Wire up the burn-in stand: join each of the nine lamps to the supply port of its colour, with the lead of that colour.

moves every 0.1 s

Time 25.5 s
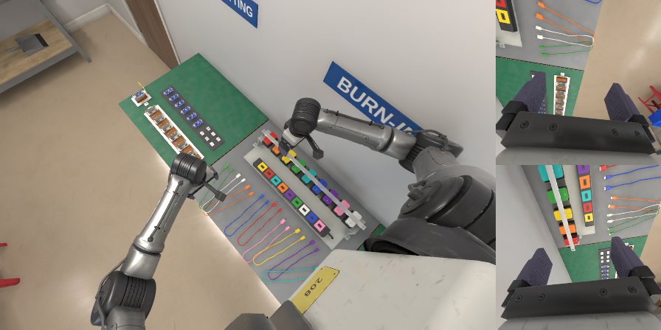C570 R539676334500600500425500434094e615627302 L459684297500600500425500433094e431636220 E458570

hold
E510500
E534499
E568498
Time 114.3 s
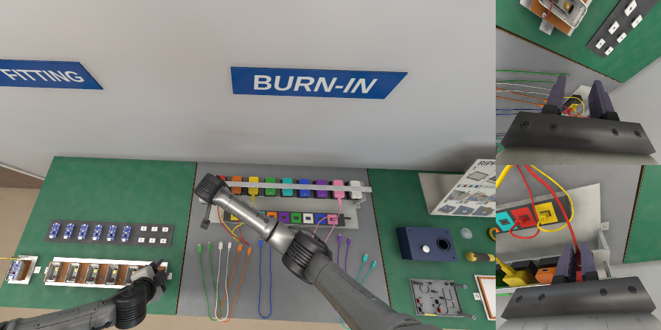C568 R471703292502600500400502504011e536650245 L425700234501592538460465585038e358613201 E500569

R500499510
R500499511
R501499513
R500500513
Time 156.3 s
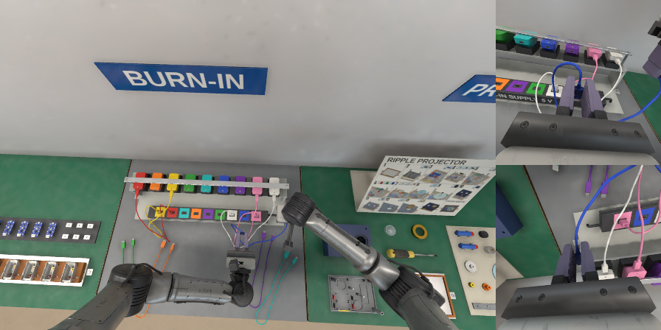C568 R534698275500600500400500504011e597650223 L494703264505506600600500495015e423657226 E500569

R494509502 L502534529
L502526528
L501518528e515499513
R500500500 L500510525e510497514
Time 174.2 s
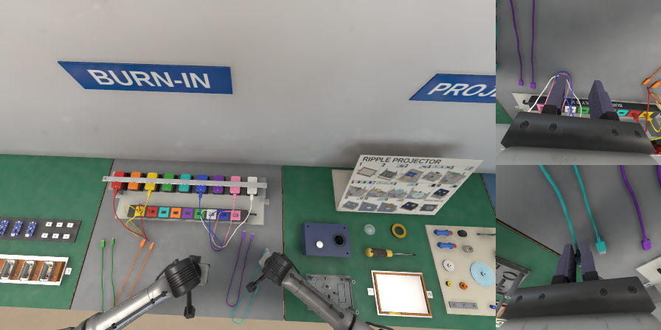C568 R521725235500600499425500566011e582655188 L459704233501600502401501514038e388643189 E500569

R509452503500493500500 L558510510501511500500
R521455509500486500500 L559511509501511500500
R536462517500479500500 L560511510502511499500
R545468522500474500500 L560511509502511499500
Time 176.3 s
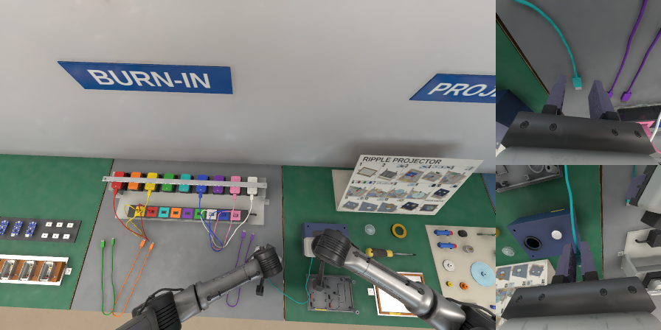C568 R553694250499600500400499505011e620636205 L516727242503600506408500540038e442661208 E500569

L503503502500478500500
L502506502501479500500
L502509502501483500500
L501512502500489500500
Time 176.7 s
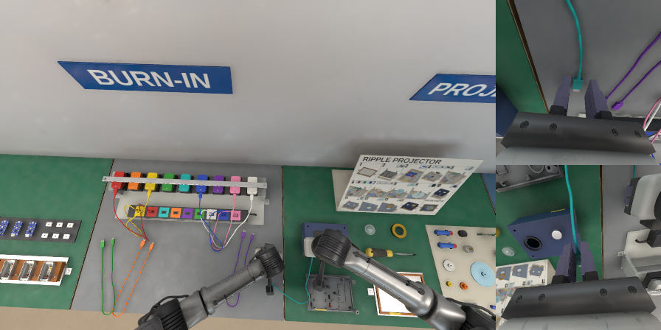C568 R553694250499600500400499505011e620636205 L517730243501600507401500513026e446660204 E500569

L500513501
L500512500
L500510500e501500505
L500507501500500500474
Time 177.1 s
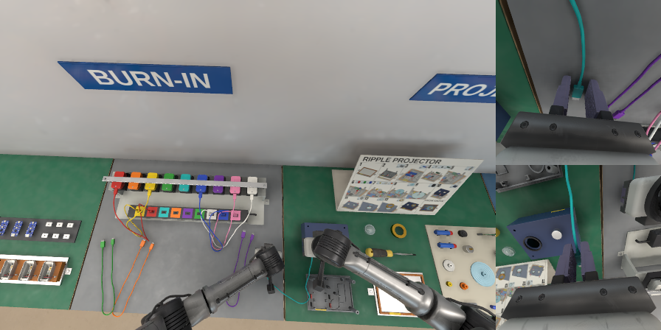C568 R553694250499600500400499505011e620636205 L517735243501600507401500511026e448660204 E500569

hold
hold
hold
hold
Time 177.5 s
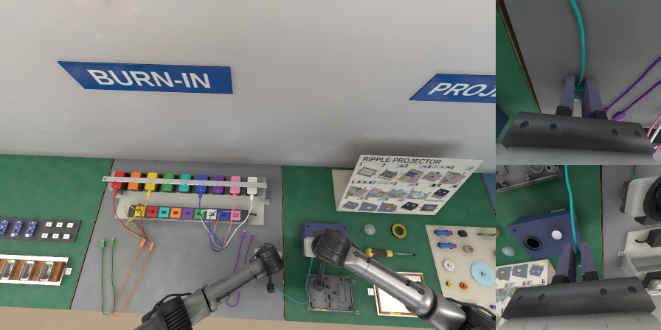C568 R553694250499600500400499505011e620636205 L517735244501600507401500511015e449660205 E500569

hold
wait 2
R501500507 L500490497501501500500
R502500515 L500479494502504500500
R503500522 L499467495505512502500
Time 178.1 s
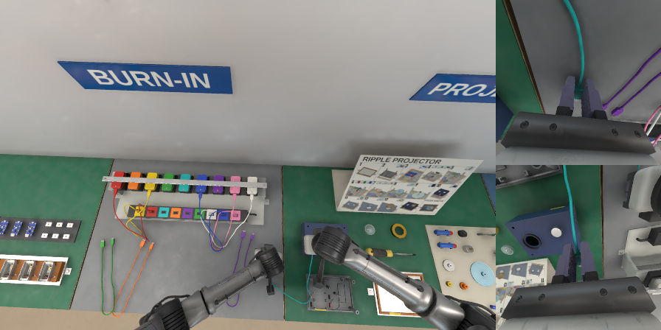C568 R553694253499600500400499505011e620637206 L517731242501600508401500513015e447660203 E500569

R503500525 L499460498509519503500
R503500526 L497456501513526505500
R502500526 L494458501514529507500e476500514
R502500525 L487465501514530510500e474499519
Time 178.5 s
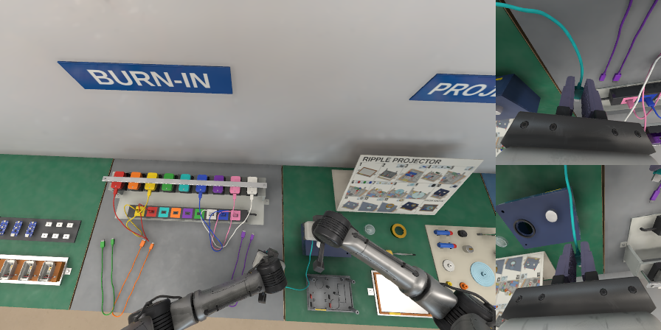C568 R555694263499600500400499505011e618638212 L515714242500597524411489544015e438661205 E500569

R502500525 L482473502514529511500
R496499520 L479477501515529513500
R488500514 L478479501515529513500
R480500508 L477478501515529513500
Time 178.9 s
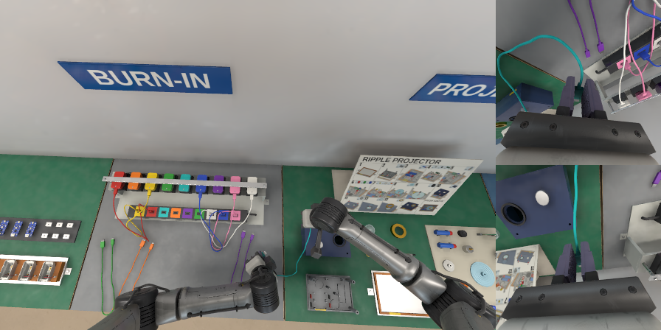C568 R553694271499600500400499505011e615640218 L508704242498590544439464571015e427660213 E500569

R474500505 L476479501514529514500
R472499502e480512512 L475481502514527516500e473491524
R471500501 L472483502514526518500e473490525
R472500502 L468486503515524520500e473488522
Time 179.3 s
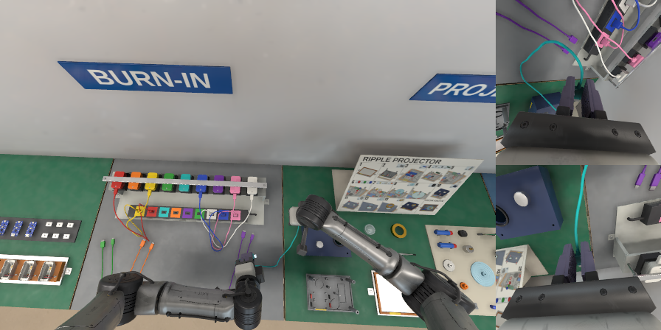C568 R542694273500600500400500505011e607645222 L497696243500579561480440577015e415656222 E500569

R471500502 L464489503515522522500e474487519
R472499502 L463491504515521523500
R472500502 L463491505515520524500
R472500502 L463491504515520524500e471485508
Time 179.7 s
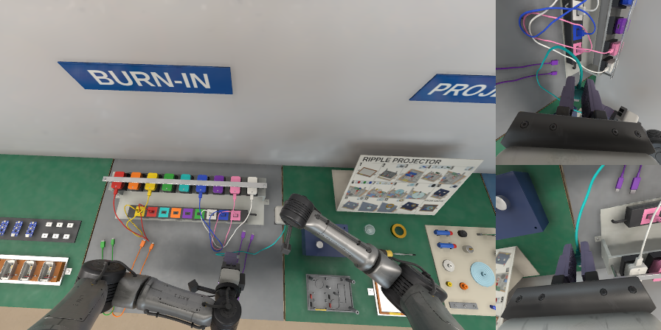C568 R531694274499600500400499505011e597649226 L482691244499564577525425562015e404650229 E500569

R472500502 L463491503514520524500e468485499
R472500502 L465492505514518525500e467485491
R472500502 L468494507515516526500e473486495
R472499502 L471497509515514527500e480489495
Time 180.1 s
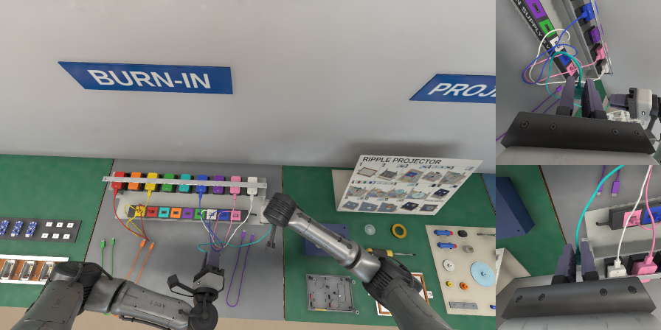C568 R519694274499600500400499505011e587653229 L468688246501547588564432535015e392644228 E500569

R472499502 L473500512515511529500e484492495
R472500502 L475502513515509530500e487494491
R472500501 L476502513515508530500e488493492
R472500502 L476502513515509530500
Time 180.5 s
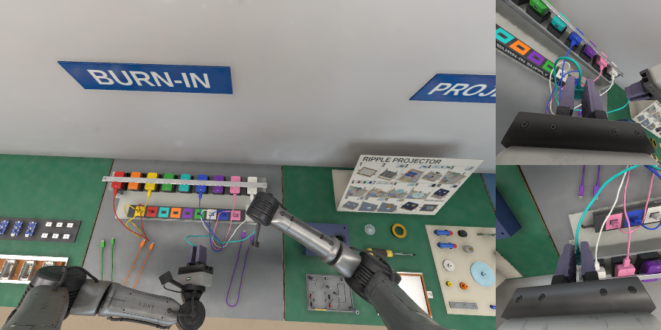C568 R507694275500600500400500505011e577655232 L457688251499527596591460512015e386641225 E500569

R471499502 L476502513515508529500
R471500502 L479501512513507526500
R472500502 L483501509511506522500
R476500502 L490501505506504513500
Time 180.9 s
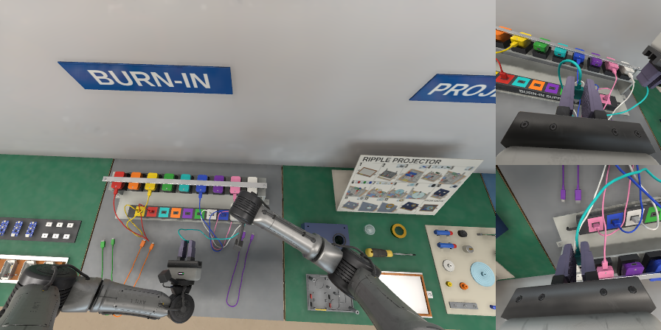C568 R496694276499600500400499505011e566656235 L449689256503508600600495497015e383638227 E500569

R480499502
R489500500
R496500500 L501500500500500500500
hold
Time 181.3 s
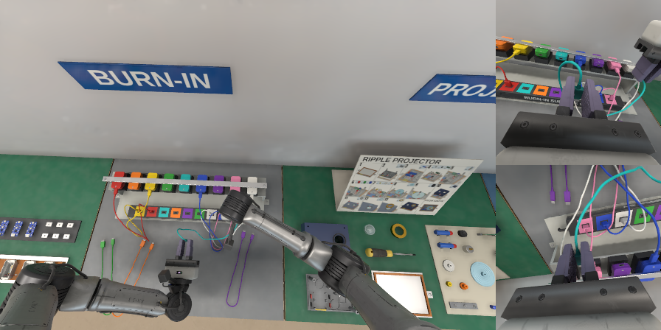C568 R490694276499600500400499505011e561656236 L448689256504507600600500496015e382638227 E500569

hold
hold
hold
hold
hold
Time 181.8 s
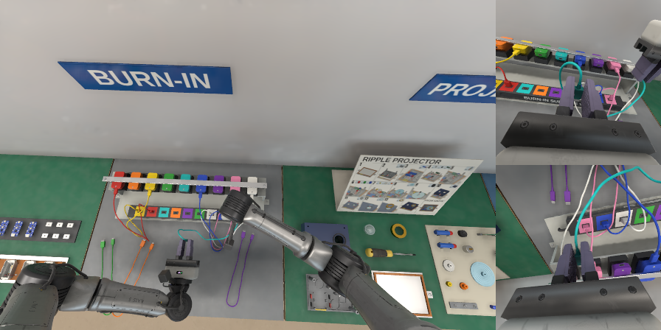C568 R490694277499600500400499505011e561656236 L448689257504506600600500496015e382638227 E500569

B500504500
B500515500
B501531500
B502546500
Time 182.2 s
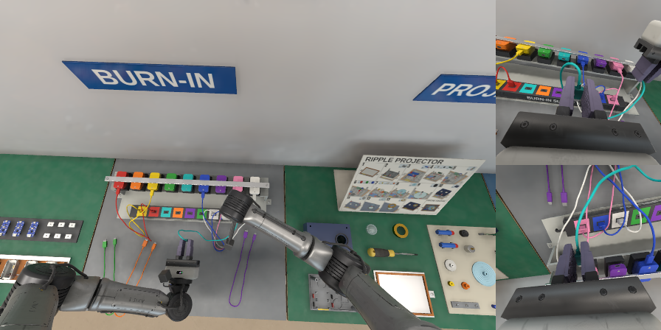C568 R491694276500600500400500505011e561656236 L448689256504507600600499496015e382638227 E500569

B503556500
B503560500
B502557500
B502548500
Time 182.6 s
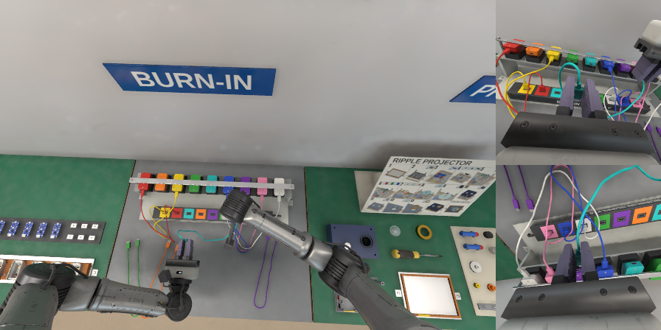C568 R490694277499600500400499505011e561656236 L448689257504506600600500496015e382638227 E500569

B502534500
B501517500
hold
hold
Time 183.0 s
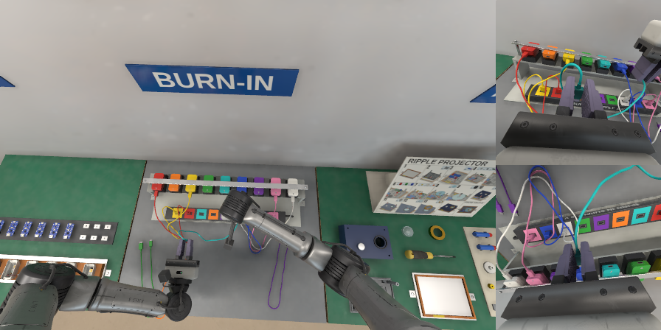C568 R490694277499600500400499505011e561656236 L448689257505507600600500495015e382637227 E500569

hold
hold
hold
hold
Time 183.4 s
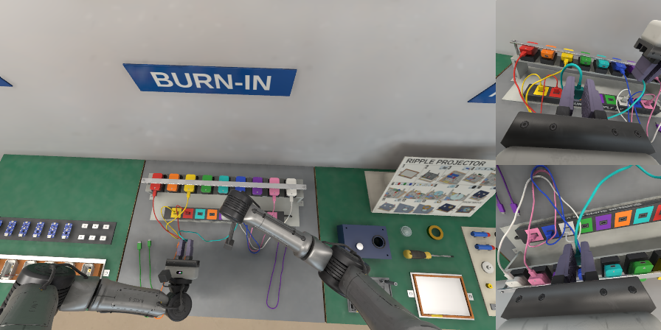C568 R490694277499600500400499505011e561656236 L448689257504507600600500496015e382638227 E500569

hold
hold
R498504501 L500513509
R495507502 L501528519
R493510503 L501538528500501501500
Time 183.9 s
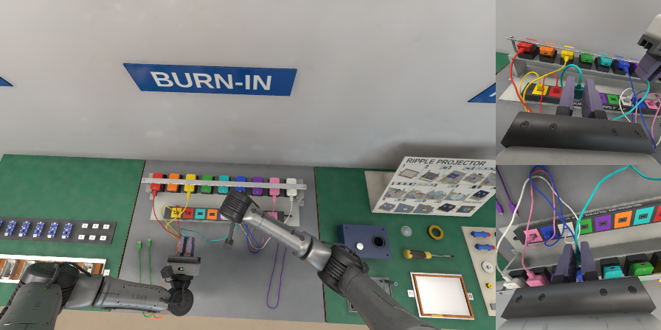C568 R489696277499600500400499505011e560656236 L448694260504506600600500496015e385639228 E500569

R492511503 L501541530
R493511502 L501540530e524512511
R494509502 L502535529e524512511
R497505502 L502526529e520508511
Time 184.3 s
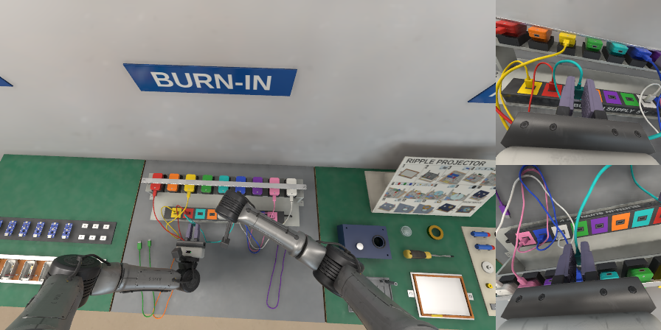C568 R487700278499600500400499505011e557656237 L448710272505506600600500494015e394644232 E500569

L501518528
L501509525
R500500500500500499500 L501504521
L500501512
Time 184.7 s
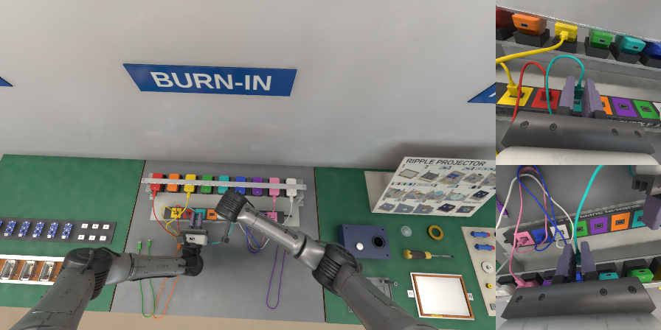C568 R486701278500600500400500505011e557655237 L449715283505507600600500495015e399646236 E500569

hold
hold
hold
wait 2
L501500500
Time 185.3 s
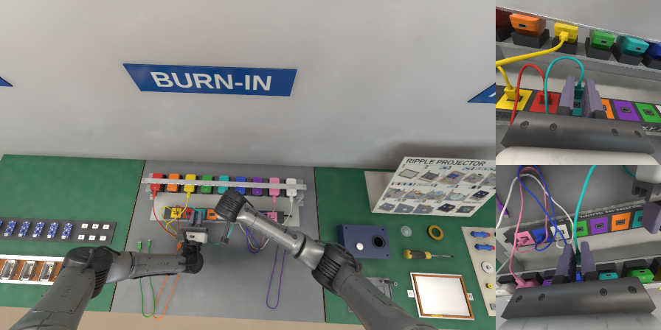C568 R486700278500600500400500505011e557655237 L449715284505507600600500495015e399646236 E500569

hold
L501499500
hold
L500500500
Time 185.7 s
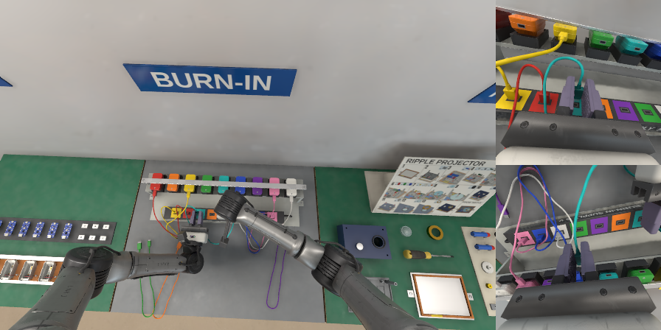C568 R486700278500600500400500505011e557655237 L449715284505507600600500495015e399646236 E500569

hold
L500501500
L500503499
L500505499
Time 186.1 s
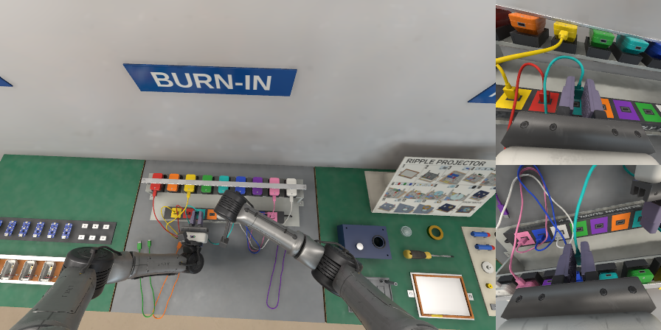C568 R486700278500600500400500505011e557655237 L449716284505507600600500495015e400646236 E500569

L500506500
L499506500
L500506500
L500507500
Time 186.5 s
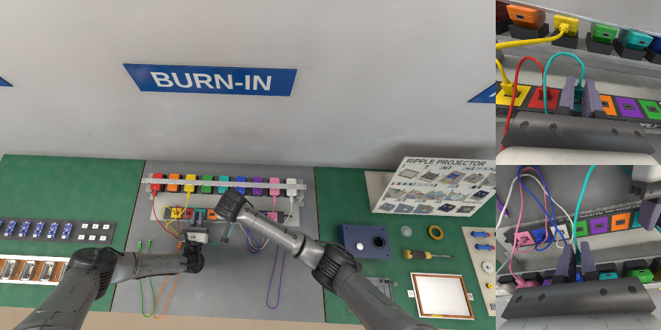C568 R486700278500600500400500505011e557655237 L449718284505506600600500495015e401647235 E500569

L500509500
L500510500
L500510500
L500509500499499500500
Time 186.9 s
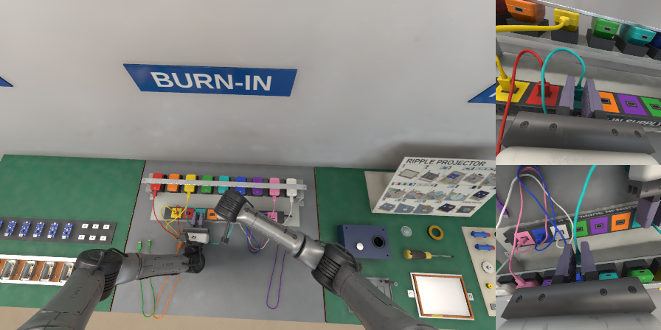C568 R486701278500600500400500505011e557655237 L449721284505505600600500495015e404649235 E500569

L500507500
L500508500498500500500
hold
L500506500
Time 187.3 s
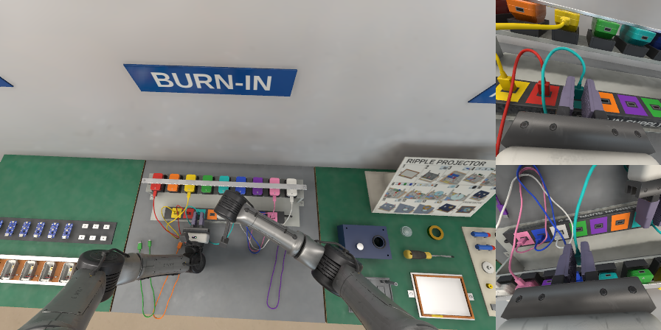C568 R486701278500600500400500505011e557655237 L449721284505504600600500495015e405649234 E500569

L500503500
L500501500
L500500500
L500499500
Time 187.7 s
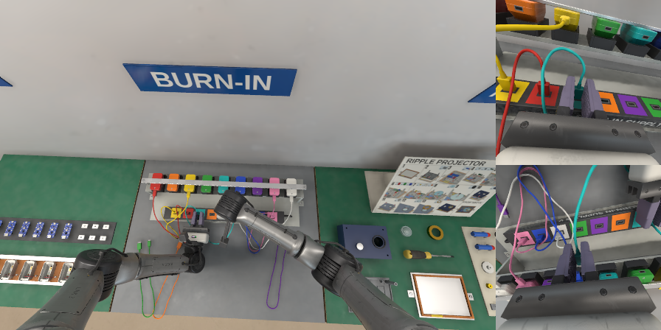C568 R486700278500600500400500505011e557655237 L449720284505506600600500495015e404648235 E500569

hold
hold
L500499500500500500511
L500500500
hold
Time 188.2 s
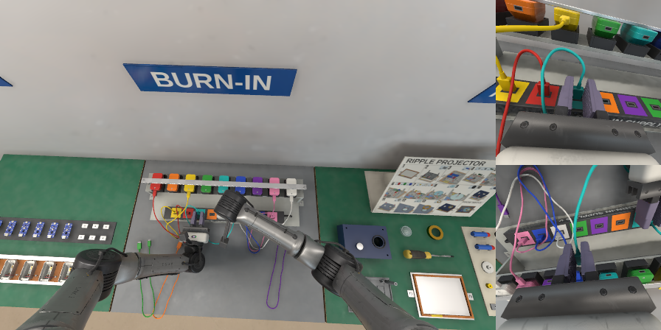C568 R486700278500600500400500505011e557655237 L449720284505507600600500495023e403648235 E500569

hold
hold
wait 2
L500499490497500500500
L499497479494500500500
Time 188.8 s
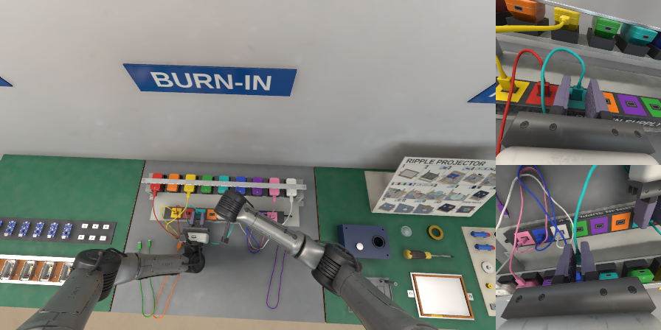C568 R486700278500600500400500505011e557655237 L449720283505508600600500495026e403648234 E500569

L498492466490500500500e478491493
L498486460488500501500e472488492
L498478455486500501500e467484489
L498472452485500500500e466483486
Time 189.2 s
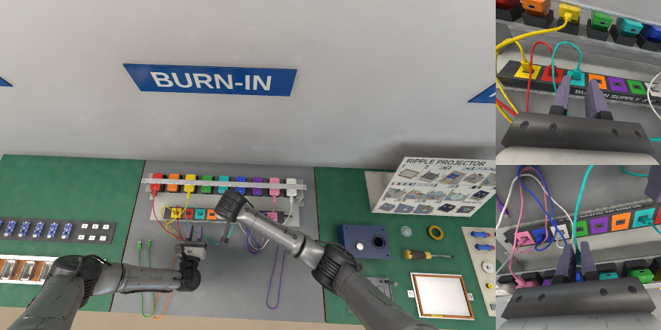C568 R486700278500600500400500505011e557655237 L448715267505524597600500495026e392643231 E500569

L497467452485500500500e468481486
R498500500 L497466456486499499512e472482486
R487497501 L494472464487496494500e476484486
R475494501501500500500 L490481472488491488500e480486487
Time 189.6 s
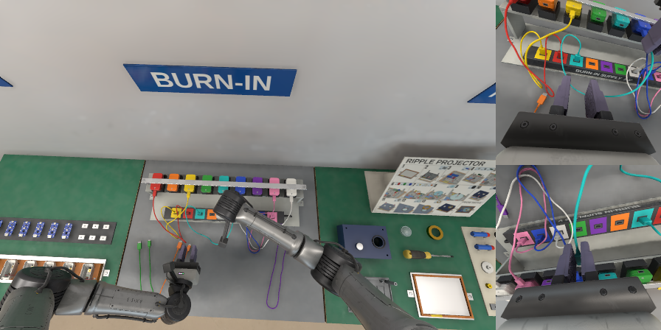C568 R485700278500600500400500505011e555655237 L447702249504544590600496498026e380636225 E500569

R469495506 L484490482489486481500e482487488
R474500511501499499500 L482497490489482477500
R486507517 L481501494488480475500
R495511520 L481501494488480474500
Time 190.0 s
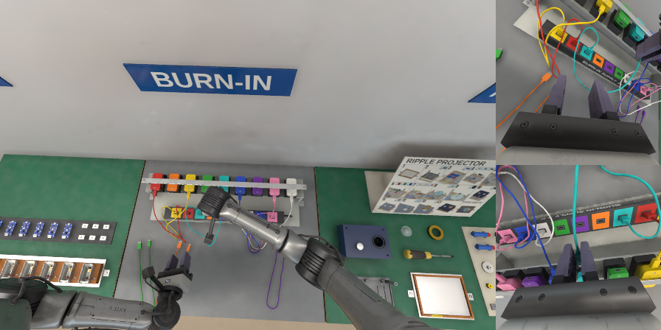C568 R474700282501600501400501504011e545653241 L440699244499558582592468523038e372630220 E500569

R500512520 L481501493488480474500
R500508516 L483501493489481475500
R500503509 L489500497493488484500
R501501504 L496500499
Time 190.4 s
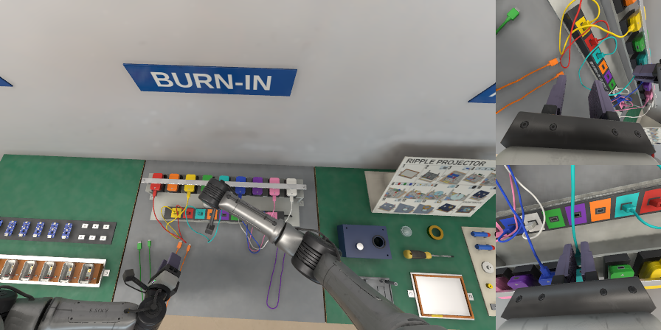C568 R474704289501600501400501504011e543651245 L433700241501569572569447550038e366623217 E500569

hold
L500501499500500500500
L500500500
hold
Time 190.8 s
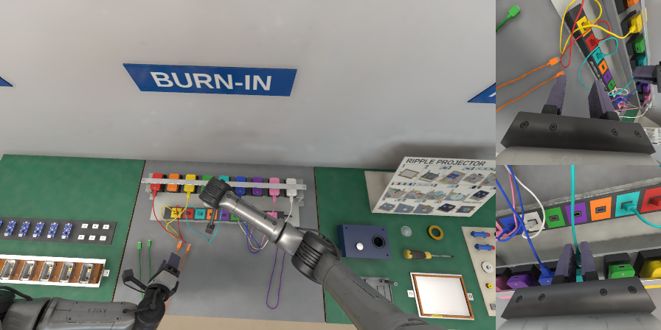C568 R474704289501600501400501504011e543651245 L433700241501569572568447550038e365623217 E500569

R500499502499501500500
R500499505
R499499507
R500500506
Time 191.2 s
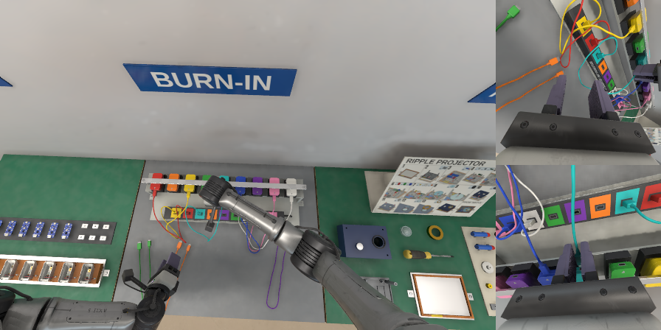C568 R474703290501600500400501505011e542650246 L433700241501569572568447550038e365623217 E500569

R500500505
R500500505
R500500507
R500500509
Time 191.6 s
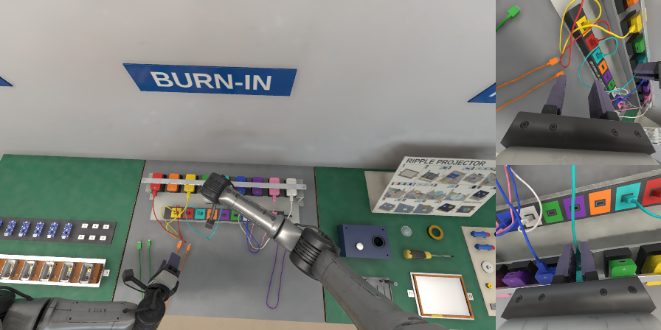C568 R474703292501600500400501505011e541650247 L433700241501569572568447550038e365623217 E500569

R501500511500500500500
R501500513
R501500513
R500500511
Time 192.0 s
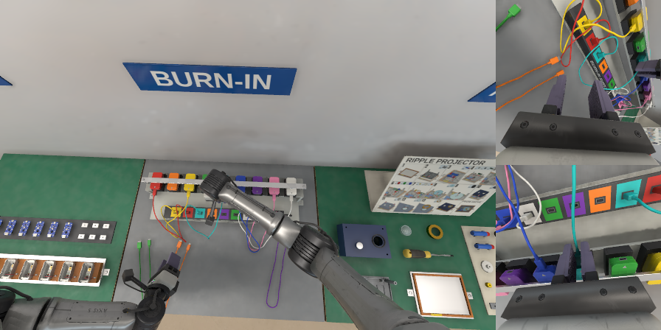C569 R474703294501600498400501505011e540649249 L434700241501570572568447550038e365622217 E500569

hold
hold
R500500507
R500500503
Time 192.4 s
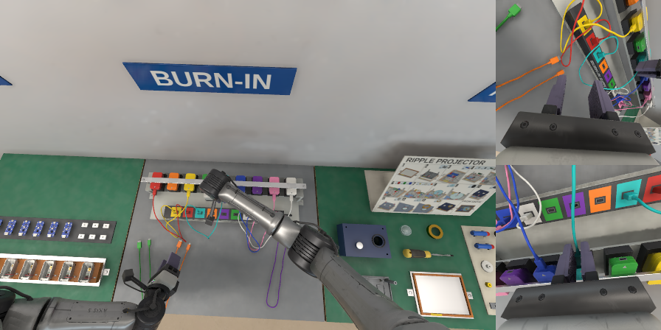C569 R474703294501600499400501505011e540649249 L434700241501570572568447550038e365623217 E500569

R500500501
R500500498501500500500
hold
hold
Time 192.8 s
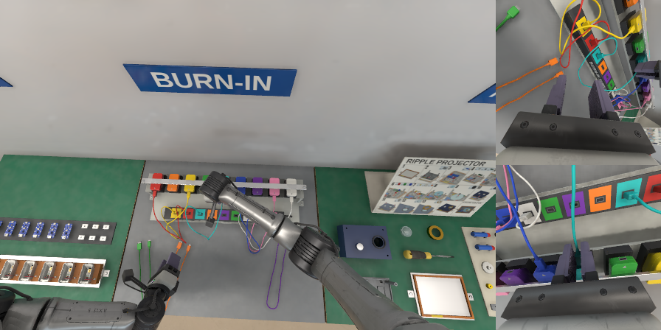C568 R475703294501600500400501505011e541649247 L433700241501569572568447550038e365623217 E500569

hold
R500500499500500500511
hold
hold
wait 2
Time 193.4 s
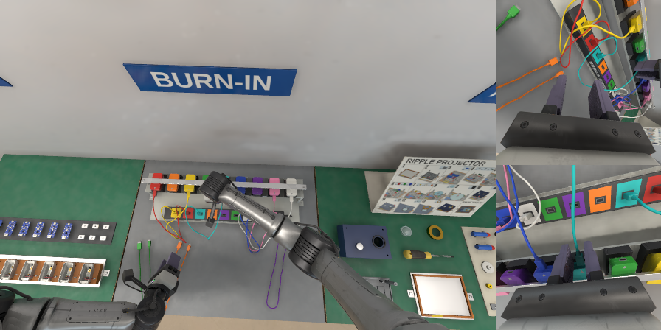C568 R474703293501600500400501505022e541649247 L433700241501569572568447550038e365623217 E500569

hold
hold
hold
R500491497 L493500497496491491500
R499481492 L485501495491482482500e488484497
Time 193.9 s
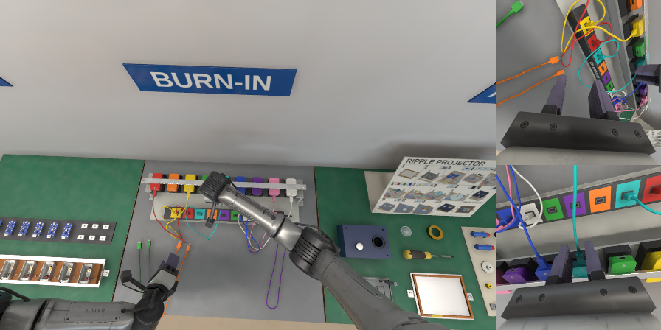C568 R475701293501600500400501505022e541650247 L432700240501572569560444557038e365622216 E500569

R498476480500501500500 L481501493489475479500e487482497
R498478468500502500500e509508486 L482500494489473480500
R499488457500504500500 L484500493488472482500
R498498451500506500500 L483501493488472483500
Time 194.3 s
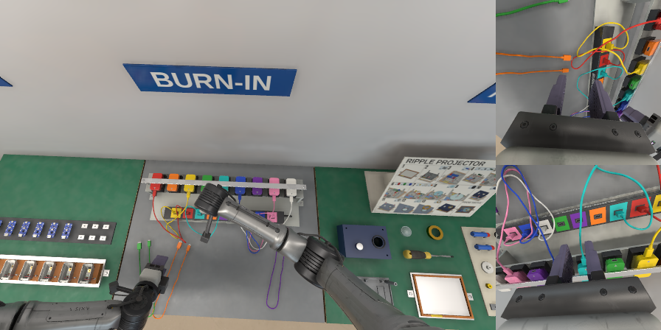C568 R474694279501600500400501509022e545653242 L425700238498583556517445582038e360615215 E500569

R497506449499508500500 L483501494489472483500
R498510448499509500500 L483500493489472483500
R498512449500509501500 L484500494488471483500
R497511450500509501500e505508464 L485500494488471484500
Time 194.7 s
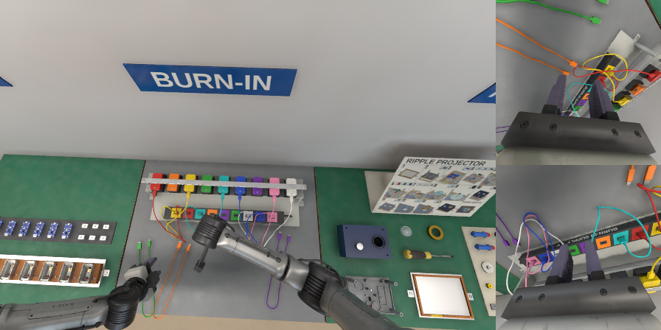C568 R473698258500600500402500521022e546658226 L418700235499591541470460587038e356607212 E500569

R498510455500508500500e505506469 L488500495489470487500
R498508463500507500500 L492500496490470489500
R499505478 L497501497490469492500
L498501497489468494500
